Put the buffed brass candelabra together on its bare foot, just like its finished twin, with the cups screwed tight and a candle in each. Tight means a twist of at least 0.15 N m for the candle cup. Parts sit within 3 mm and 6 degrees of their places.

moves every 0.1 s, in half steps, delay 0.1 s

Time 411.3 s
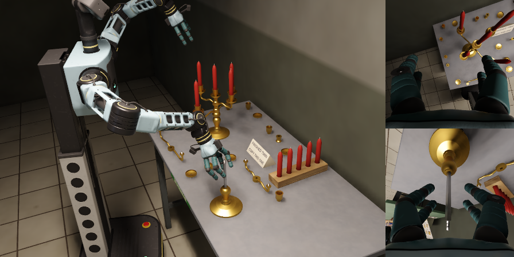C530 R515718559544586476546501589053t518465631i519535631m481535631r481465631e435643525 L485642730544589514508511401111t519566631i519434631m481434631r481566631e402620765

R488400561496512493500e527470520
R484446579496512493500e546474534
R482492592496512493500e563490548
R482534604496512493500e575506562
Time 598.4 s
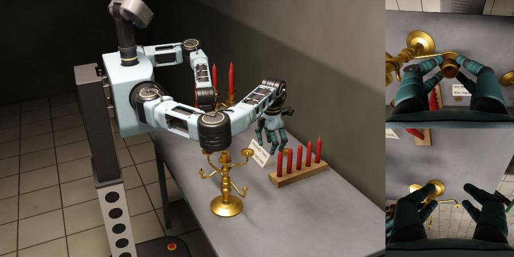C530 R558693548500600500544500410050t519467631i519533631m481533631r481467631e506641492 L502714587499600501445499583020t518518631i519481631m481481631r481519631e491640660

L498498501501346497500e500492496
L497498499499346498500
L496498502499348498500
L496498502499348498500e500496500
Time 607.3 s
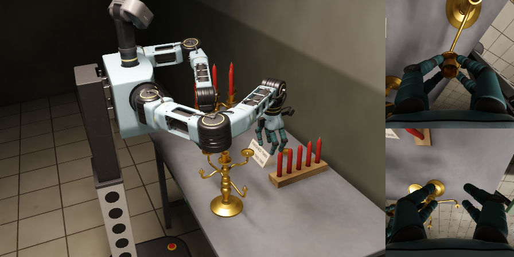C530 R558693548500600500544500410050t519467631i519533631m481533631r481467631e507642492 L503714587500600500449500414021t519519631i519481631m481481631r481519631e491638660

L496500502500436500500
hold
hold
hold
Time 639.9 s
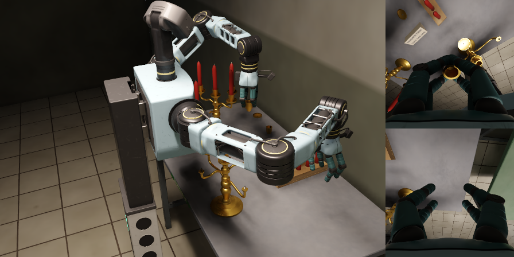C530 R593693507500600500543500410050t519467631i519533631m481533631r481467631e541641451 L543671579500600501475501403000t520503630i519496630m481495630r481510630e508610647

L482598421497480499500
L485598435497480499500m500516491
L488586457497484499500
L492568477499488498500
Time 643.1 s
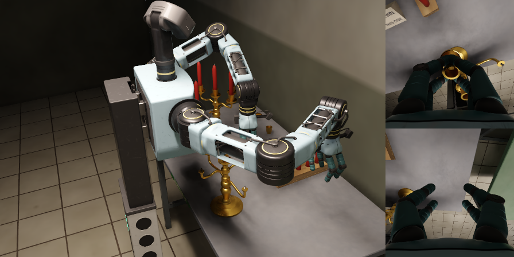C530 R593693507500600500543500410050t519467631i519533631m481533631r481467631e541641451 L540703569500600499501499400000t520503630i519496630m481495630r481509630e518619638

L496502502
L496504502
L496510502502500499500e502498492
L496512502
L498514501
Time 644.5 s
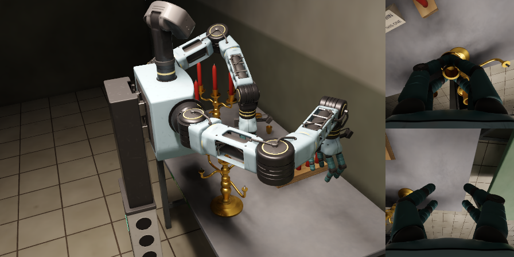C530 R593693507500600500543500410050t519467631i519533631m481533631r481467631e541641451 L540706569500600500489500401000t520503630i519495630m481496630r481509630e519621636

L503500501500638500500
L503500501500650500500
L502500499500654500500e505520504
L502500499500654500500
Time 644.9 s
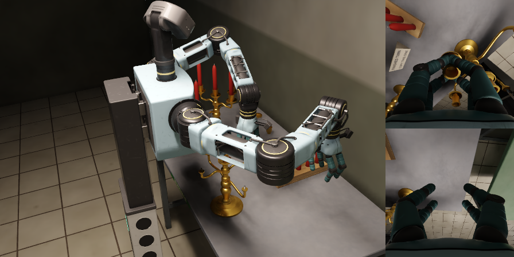C530 R593693507500600500543500410050t519467631i519533631m481533631r481467631e541641451 L541706569500600500428500431000t520503630i519495631m481496630r481509630e520624637

L501500497500654500500
L501500497500656500500e504518503
L499500498500656500500
L498500496500656500500
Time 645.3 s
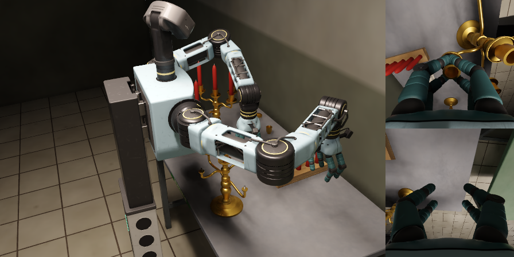C530 R593693507500600500543500410050t519467631i519533631m481533631r481467631e541641451 L541706568500600500400500505000t520503630i519495630m481496630r481509630e521626638

L498500496500656500500e504516503
L496500497500656500500
L496500497500656500500e503510501
L495500498500656500500
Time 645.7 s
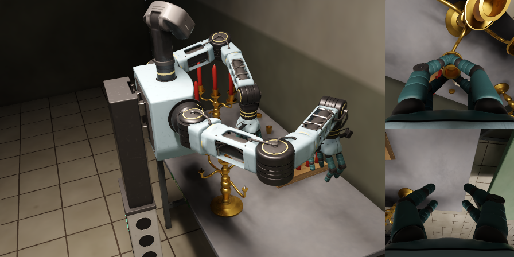C530 R593693507500600500543500410050t519467631i519533631m481533631r481467631e541641451 L541706567500600500436500577000t520503630i519495630m481496630r481509630e521629638

L496500500500656500500
L496500500500656500500e501510502
L496500500500656500500
L494500501500656500500
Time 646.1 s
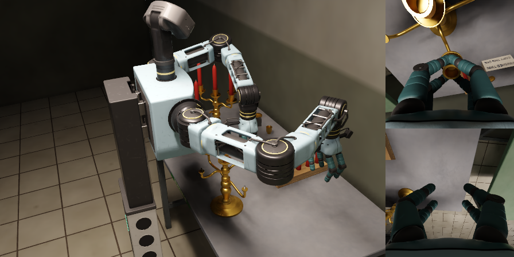C530 R593693507500600500543500410050t519467631i519533631m481533631r481467631e541641451 L540706567500600500512500599000t520503630i519495630m481496630r481509630e521631639

L495500503500654500500e499506503
L495500503500654500500
L495500503500656500500
L495500503500656500500
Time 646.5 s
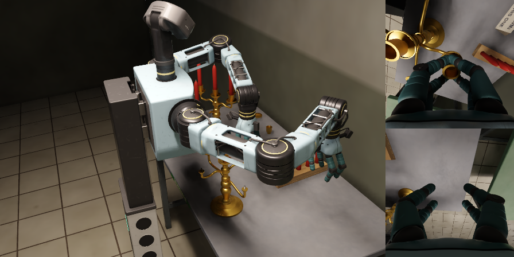C530 R593693507500600500543500410050t519467631i519533631m481533631r481467631e541641451 L539706568500600500581500559000t520503630i519495631m481496630r481509630e521632639

L496500505500656500500i500518490e498506505
L497498504500656500500
L498498505500656500500
L498498505500656500500
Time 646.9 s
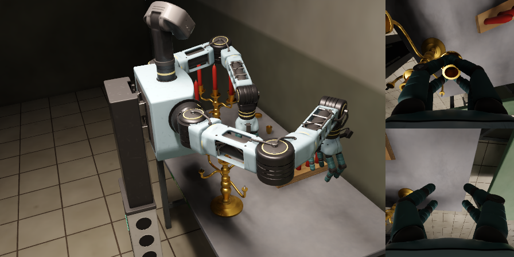C530 R593693507500600500543500410050t519467631i519533631m481533631r481467631e541641451 L539706568500600500598500481000t520503630i519495631m481496630r481509630e521633640

L498500505500656500500e499504503
L500500504500648500500
L499498503500610500500
hold
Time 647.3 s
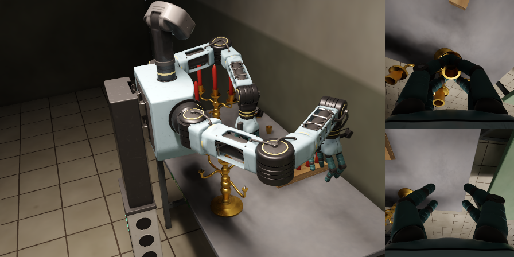C530 R593693507500600500543500410050t519467631i519533631m481533631r481467631e541641451 L540706569500600500554500416000t520502630i519495631m481496630r481509630e521634641

L496498502499528498500
hold
hold
hold
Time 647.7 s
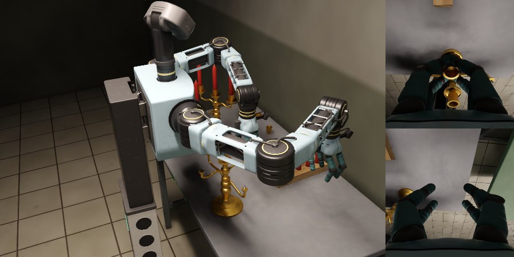C530 R593693507500600500543500410050t519467631i519533631m481533631r481467631e541641451 L540706569500600500537500407000t520503630i519495631m481496630r481509630e521634641

L498500501500496500500t499490495
L499500498500490500500t499496497i500510494m500509495r500489495
L499500498500474500500t499507500i500497499m500496500r500500499
L499498498500454500500t499515501i500487501m500487501r500509501
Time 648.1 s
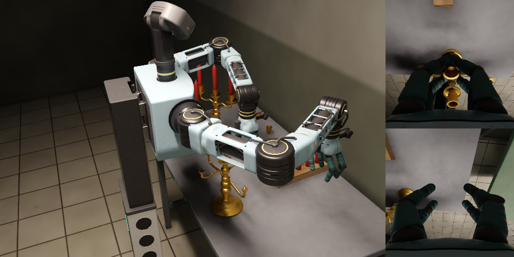C530 R593693507500600500543500410050t519467631i519533631m481533631r481467631e541641451 L540706569500600500541500409000t520503629i519496630m481494630r481509630e521634641

L501498497500418500500t499516502i500485501m500487501r500510501
L501498497500386500500t499514502i500485501m500487501r500511501e502492492
L499500498500362500500t499506501i500493501m500495501r500506501
L498500501500352500500t499501500i500498500m500499500r500501500
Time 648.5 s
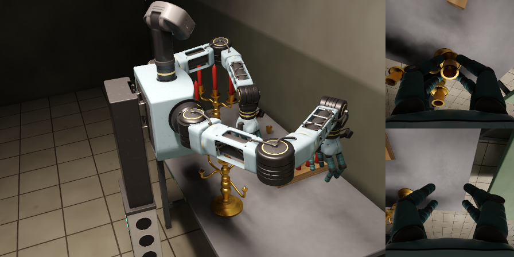C530 R593693507500600500543500410050t519467631i519533631m481533631r481467631e541641451 L540706568500600500580500440024t519521631i519480631m481480631r481520631e521634640

L496500502500348500500t499498500i500501500
L496498502500346500500t500498500e500490496
L498498501500346500500
L498498501500346500500i500501500
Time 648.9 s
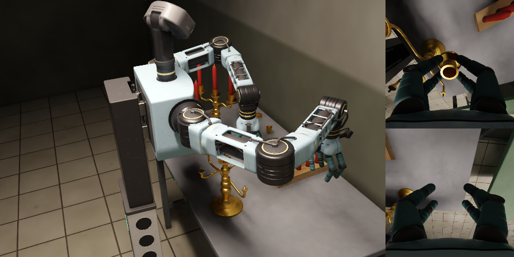C530 R593693507500600500543500410050t519467631i519533631m481533631r481467631e541641451 L540706568500600500599500516022t519519631i519481631m481481631r481519631e521632640

L498500501500346500500
L498500501500346500500e501492497
L496500502500346500500
L496498502500346500500e500486496
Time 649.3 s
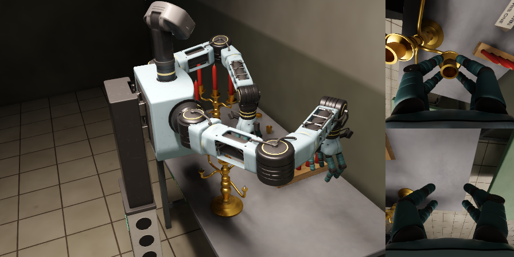C530 R593693507500600500543500410050t519467631i519533631m481533631r481467631e541641451 L540706568500600500556500583021t519519631i519481631m481481631r481519631e521631640

L496500502500344500500
L496498502500344500500
L498498501500344500500e500488496
L498498501500346500500
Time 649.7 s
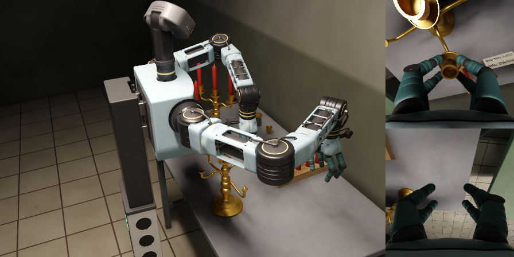C530 R593693507500600500543500410050t519467631i519533631m481533631r481467631e541641451 L540706568500600500478500597021t519519631i519481631m481481631r481519631e521630639

L498500501499346498500
L496500502499346498500e498486496
L496500502499346498500
L496498502500346500500
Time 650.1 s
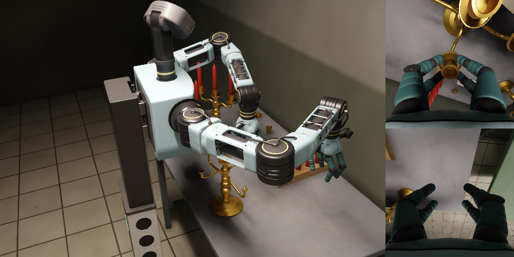C530 R593693507500600500543500410050t519467631i519533631m481533631r481467631e541641451 L540706568500600500414500551021t519519631i519481631m481481631r481519631e521628638

L498498501500346500500e499484494
L498498501500346500500
L498500501499346498500e498480492
L496500502499346498500
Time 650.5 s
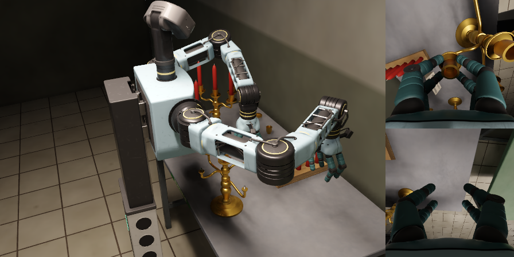C530 R593693507500600500543500410050t519467631i519533631m481533631r481467631e541641451 L540706568500600501404500472021t519519631i519481631m481481631r481519631e520625637

L496500502499346498500
L496498502500346500500e497480490
L498498501500344500500
L498498501500352500500
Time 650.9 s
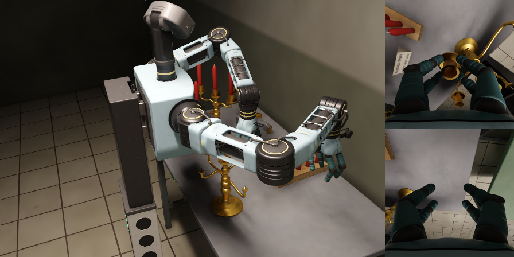C530 R593693507500600500543500410050t519467631i519533631m481533631r481467631e541641451 L540706568500600500454500411021t519519631i519481631m481481631r481519631e520622636

L498498501499390498500
hold
L496500502500472500500
hold
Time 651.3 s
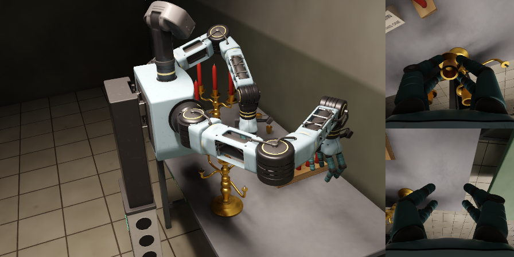C530 R593693507500600500543500410050t519467631i519533631m481533631r481467631e541641451 L540706568500600500500500400021t519519631i519481631m481481631r481519631e520621636

hold
hold
L496498502500502500500t500494500i500505500m500505500r500495500
L496498502500504500500
L496498502500508500500t500494500i500505500m500505500r500495500
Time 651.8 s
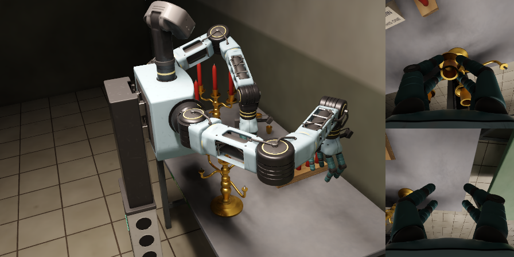C530 R593693507500600500543500410050t519467631i519533631m481533631r481467631e541641451 L540706568500600500501500400016t519516631i519483631m481483631r481517631e520621635

L496500502500512500500t500494500i500505500m500505500r500495500
L498500501499516498500t500494500i500505500m500505500r500495500
L498500501499526498500t500494500i500505500m500505500r500495500
L496500502500562500500t500500499i500505500m500501500r500500499e501504502
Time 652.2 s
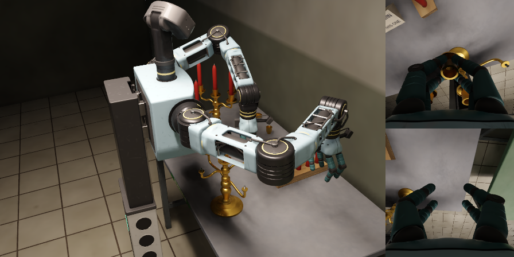C530 R593693507500600500543500410050t519467631i519533631m481533631r481467631e541641451 L540706568500600500495500400003t519509632i519489631m481488631r481512631e520621636

L496500502500600500500i500505500r500501500
L496500502500632500500t500498499i500502499m500502499r500498499
L498498501500648500500t500492498i500508496m500509497r500490497e504520507
L498498501500654500500t500488495i500514492m500516493r500483493
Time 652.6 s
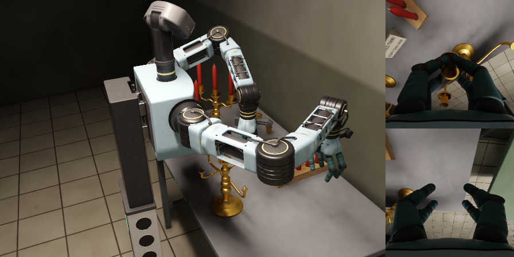C530 R593693507500600500543500410050t519467631i519533631m481533631r481467631e541641451 L540706568500600500447500415000t519508631i519491631m481490631r481512631e520623637

L496498502500656500500t499486493i500519489m500519490r500480490
L498498501500656500500t499488494i500518490m500517491e503518505
L498498501500658500500r500482491
L497496499500658500500
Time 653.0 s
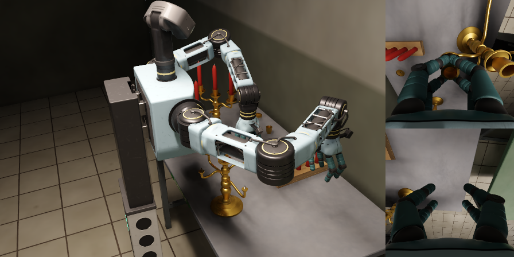C530 R593693507500600500543500410050t519467631i519533631m481533631r481467631e541641451 L540706568500600500402500480000t520504630i519493630m481496629r481506629e521626638

L496496500500658500500e501514506
L496496502500656500500
L496496502500656500500e501510502
L496496502500656500500
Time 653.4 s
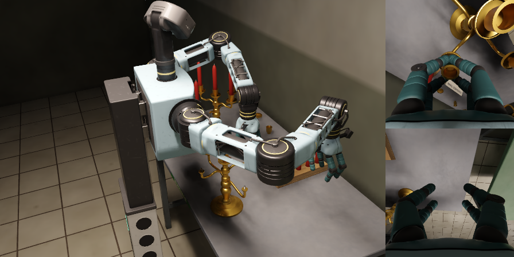C530 R593693507500600500543500410050t519467631i519533631m481533631r481467631e541641451 L540706568500600500419500559000t520504630i519493630m481496629r481505629e521629639

L496496502500658500500
L496496502500658500500e501508502
L496496502502658499500
L496496502502656499500
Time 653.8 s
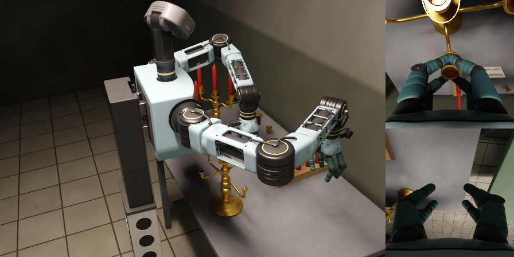C530 R593693507500600500543500410050t519467631i519533631m481533631r481467631e541641451 L540706568500600500489500599000t520504630i519493630m481496629r481505629e521630639

L496496502500656500500
L499496503500656500500e501510502
L499496503500658500500
L499496503499658498500
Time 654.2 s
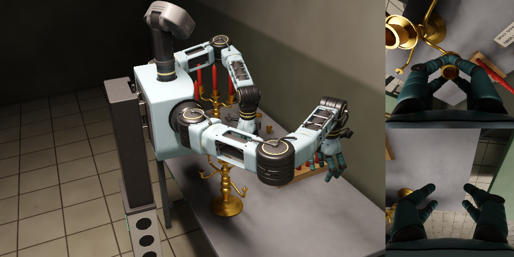C530 R593693507500600500543500410050t519467631i519533631m481533631r481467631e541641451 L540706568499600500566500576000t520504630i519492630m481496629r481505629e521632640

L499496503499658498500e499504503
L499496503499656498500
L499496503500656500500
L499496503500656500500e500504500
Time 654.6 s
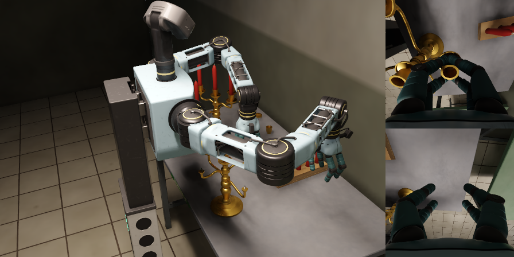C530 R593693507500600500543500410050t519467631i519533631m481533631r481467631e541641451 L540706568500600500600500503000t520504630i519492631m481496629r481505629e521633640

L499496503500658500500
L499496503499658498500
L498496501499650498500e500502500
L498496501499612498500
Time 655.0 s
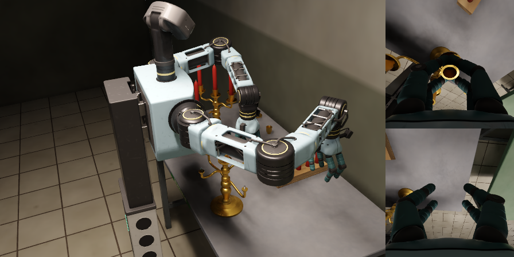C530 R593693507500600500543500410050t519467631i519533631m481533631r481467631e541641451 L540706568500600500569500428000t520504630i519492630m481496629r481505629e521635640

hold
hold
hold
hold
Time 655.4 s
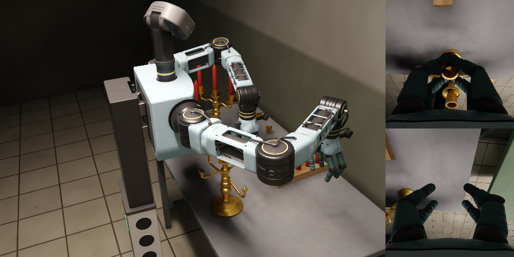C530 R593693507500600500543500410050t519467631i519533631m481533631r481467631e541641451 L540706568500600500538500407000t520504630i519492630m481496629r481505629e521634640

hold
L500496500500496500500r500487493
L500496500500490500500t499496497i500512494m500507496r500493496
L500496500500472500500t499507500i500499498m500495500r500504500
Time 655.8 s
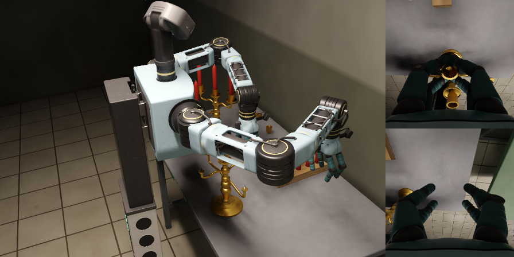C530 R593693507500600500543500410050t519467631i519533631m481533631r481467631e541641451 L540706568500600500538500407000t520504630i519492630m481496629r481505629e521634640

L500496500500452500500t499514501i500490500m500487502r500513502
L500496500500416500500t499514502i500489501m500486502r500514502
L499496503500384500500t499512501i500489501m500486502r500514502
L497498504500362500500t499504501i500495501m500491501r500506501e500496500
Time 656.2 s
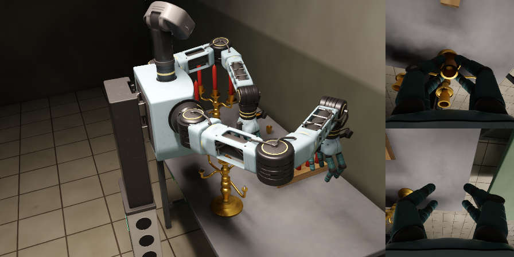C530 R593693507500600500543500410050t519467631i519533631m481533631r481467631e541641451 L540706568500600501568500426020t519519631i519482631m481482631r481518631e521634640

L496500502499352498500t499500500i500499500m500498500r500501500
L496500502499348498500t500498500m500501500e500486496
L496500500499346498500m500502500
L498498501500346500500m500502500
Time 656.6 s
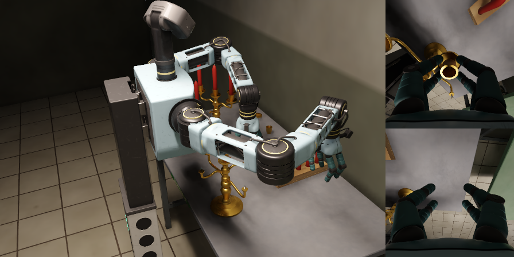C530 R593693507500600500543500410050t519467631i519533631m481533631r481467631e541641451 L540706568501600500600499496022t518519631i519481631m481480631r481519631e521633640

L497498499498346501500
L498498501498346501500e500490496
L496500502500346500500
L496498502500344500500
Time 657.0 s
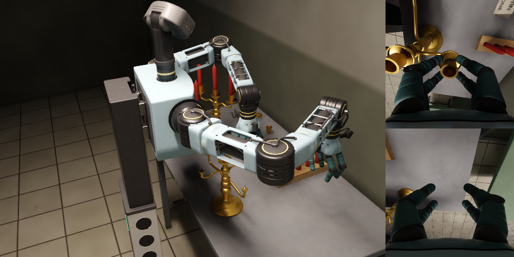C530 R593693507500600500543500410050t519467631i519533631m481533631r481467631e541641451 L540706568500600500572500570021t518519631i519481631m481481631r481519631e521632640

L496500502500344500500
L496498502500344500500e500490496
L496500502500346500500
L498498501500346500500
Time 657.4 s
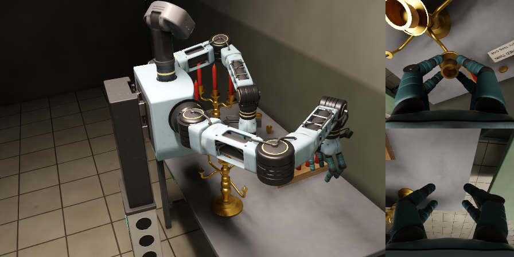C530 R593693507500600500543500410050t519467631i519533631m481533631r481467631e541641451 L540706568500600500498500600021t518519631i519481631m481482631r481519631e521630639

L498498501499346498500e500490496
L498498501499346498500
L496500502499346498500e498484496
L496500502500346500500
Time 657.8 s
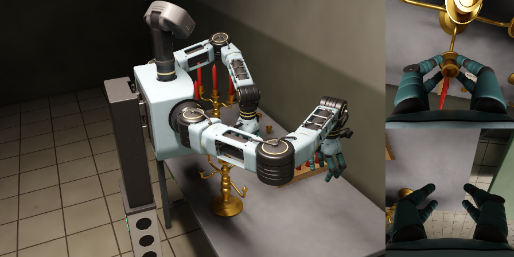C530 R593693507500600500543500410050t519467631i519533631m481533631r481467631e541641451 L540706568500600500426500567021t518519631i519481631m481482631r481519631e521629639

L496500502500346500500
L498498501500346500500e499484494
L498498501499346498500
L498498501499346498500
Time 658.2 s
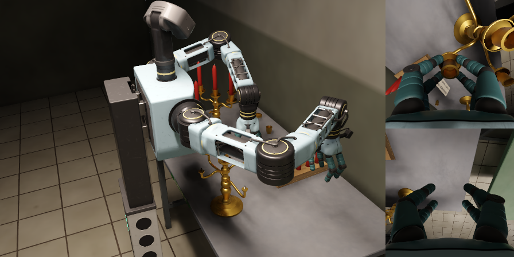C530 R593693507500600500543500410050t519467631i519533631m481533631r481467631e541641451 L540706568500600501400500492021t518519631i519481631m481482631r481519631e521626638

L496498502499344498500e497482495
L496500502499344498500
L496500502500346500500e497478490
L498500501500346500500
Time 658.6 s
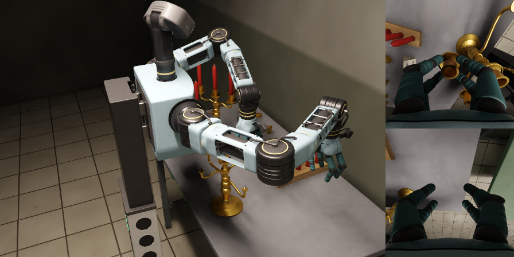C530 R593693507500600500543500410050t519467631i519533631m481533631r481467631e541641451 L540706568500600500438500422021t518519631i519481631m481482631r481519631e520623637

L498498501500354500500
L498498501500390500500
hold
hold
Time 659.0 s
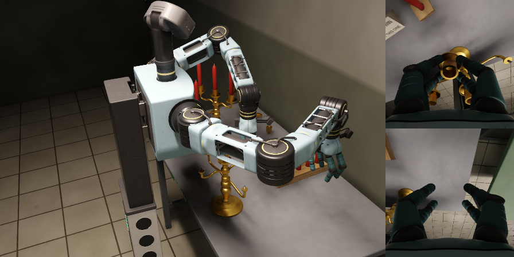C530 R593693507500600500543500410050t519467631i519533631m481533631r481467631e541641451 L540706568500600500497500400021t518519631i519481631m481482631r481519631e520621636

L496500502500490500500
hold
hold
hold
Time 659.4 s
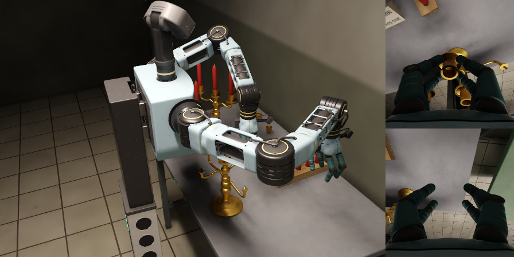C530 R593693507500600500543500410050t519467631i519533631m481533631r481467631e541641451 L540706568500600500502500400021t518519631i519481631m481482631r481519631e520621636

L496498502499502498500t500495500i500505500m500505500r500495500
L496498502499504498500
L496498502500508500500t500495500m500505500r500495500
L498498501500512500500t500495500i500505500m500505500r500495500
L498500501500516500500t500495500i500505500m500505500r500495500
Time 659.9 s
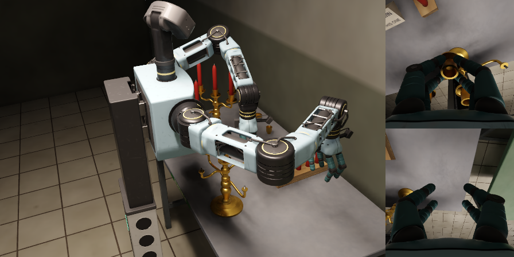C530 R593693507500600500543500410050t519467631i519533631m481533631r481467631e541641451 L540706568500600500498500400010t518512631i519486631m481487631r481514631e520621636

L498500501500526500500t500495500m500505500r500495500
L496500502500562500500t500495500i500505500m500500499r500499500e501504502
L496500502500600500500t500494500i500500501r500501500
L496500502500632500500t500496498i500506497m500508497r500492497
